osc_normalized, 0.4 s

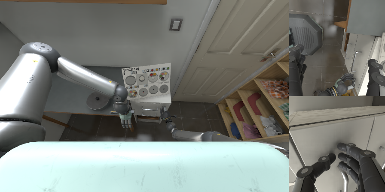R 530 -190 697, 89 12 -43, -43 0 -90, 4, tips 0 -11 144, 23 10 147, 0 10 147, -23 10 147. L 367 116 922, 13 0 -99, 99 -3 13, 126, tips 0 76 145, 23 -74 147, 0 -74 147, -23 -74 146. Base. Head 0 58. Camera 122 0 1594, 53 0 -85, 0 -100 0

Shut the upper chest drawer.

[0.022, 0.001, 0.004, 0.000, 0.000, 0.000, 0.74, 0.000, 0.000, 0.000, 0.000, 0.000, 0.000, 0.000, 0.000, 0.000, 0.000, 0.000, 0.000, 0.000, 0.000, 0.000, 0.000, 0.000, 0.000, -1.00, 0.000, 0.000, 0.000, 0.000, 0.000, 0.000, 0.000, 0.000, 0.000, 0.000, 0.000, 0.000, 0.000, 0.000, 0.000, 0.000, 0.000]
